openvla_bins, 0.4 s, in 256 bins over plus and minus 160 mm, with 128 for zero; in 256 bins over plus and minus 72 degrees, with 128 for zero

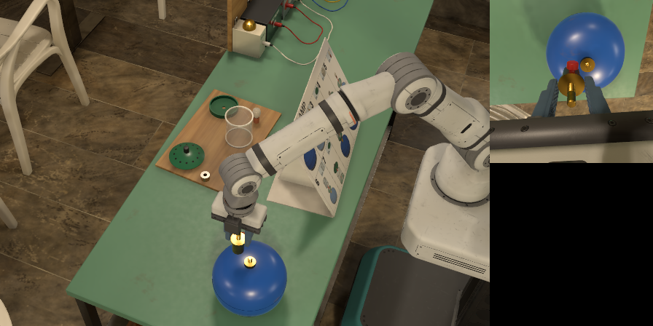R -14 167 1422, -2 64 77, 93 30 -22, 35. Base. Camera 1414, 1 -64 -76

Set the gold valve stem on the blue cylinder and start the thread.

148 139 127 128 128 128 58 128 128 128
